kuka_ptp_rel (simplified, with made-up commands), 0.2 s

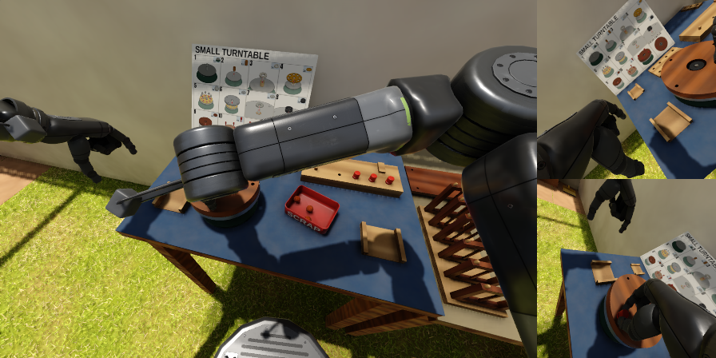R joints 115 0 -93 109 67 -73 81, 380 163 117, 0 1 -100, 83 56 1, 2, tips 15 36 124, 16 61 125, 7 45 62, -10 43 56, -22 42 51. L joints 107 90 -81 115 92 -69 9, 442 398 152, 0 0 -100, -95 30 0, 56, tips 15 2 124, 15 -95 125, 6 -44 74, -10 -40 66, -21 -39 60. Torso joints 187. Base. Head 6 40. Camera 154 12 466, 65 7 -76, 10 -100 -1

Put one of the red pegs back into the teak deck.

R: PTP_REL {A1 -0.62, A2 -0.13, A3 -0.55, A4 -0.05, A5 -0.80, A6 0.24, A7 0.25}
R: GRIP(0.0)
L: PTP_REL {A1 -0.02, A2 -0.05, A3 -0.02, A4 -0.10, A5 0.01, A6 0.02, A7 -0.06}
L: GRIP(56.2)
